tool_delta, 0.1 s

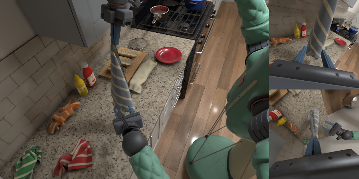R -107 382 564, -20 95 -24, 77 0 -64, 2. L -103 641 423, -27 34 90, 96 0 29, 49. Base. Camera 1366, -6 76 64, 100 8 0

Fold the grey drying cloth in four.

R500500499500500500498 L501500500500500500500 B500500500
